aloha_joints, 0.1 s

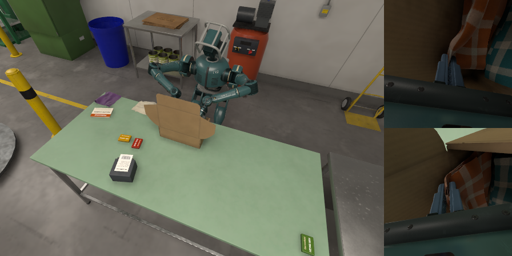R joints 107 30 -105 93 -131 55 -11, 655 -91 959, 84 11 -53, -53 0 -85, 8. L joints 114 26 -115 93 52 -46 -5, 653 70 956, 83 -18 -52, -53 0 -85, 3. Torso joints 247. Base. Camera 1419 346 1857, -64 -23 -74, -36 93 2
[1.993, 0.459, -2.010, 1.624, 0.907, -0.806, -0.081, 0.03, 1.871, 0.519, -1.830, 1.632, -2.288, 0.968, -0.190, 0.08, 0.247, 0.000, 0.000, 0.000]

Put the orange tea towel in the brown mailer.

[1.989, 0.473, -2.010, 1.665, 0.917, -0.825, -0.070, 0.00, 1.871, 0.533, -1.835, 1.669, -2.265, 0.986, -0.184, 0.05, 0.247, 0.000, 0.000, 0.000]
